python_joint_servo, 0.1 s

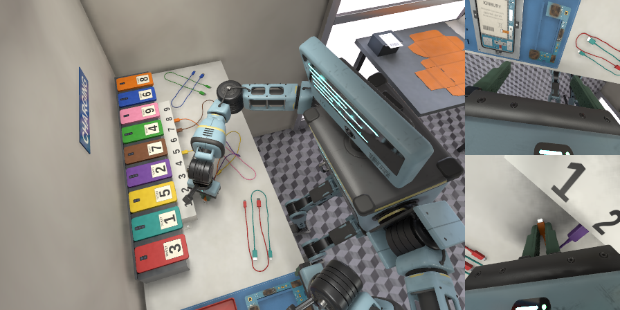R joints 109 30 -92 90 84 -84 10, 541 -139 863, 0 1 -100, 78 -63 0, 11. L joints 137 66 -82 126 113 -107 63, 367 298 1093, 1 1 -100, -2 -100 -1, 110. Torso joints 409. Base. Camera 566 299 1857, -15 -51 -85, -96 29 0
right.servo_j([1.911, 0.524, -1.606, 1.573, 1.467, -1.465, 0.166])
right.gripper.move(0.011)
left.servo_j([2.391, 1.156, -1.425, 2.196, 1.967, -1.869, 1.092])
left.gripper.move(0.110)
torso.move(0.409)
base.move(0.000, 0.000, 0.000)

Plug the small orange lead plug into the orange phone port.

right.servo_j([1.955, 0.534, -1.590, 1.593, 1.505, -1.502, 0.176])
right.gripper.move(0.000)
left.servo_j([2.393, 1.156, -1.424, 2.197, 1.968, -1.869, 1.093])
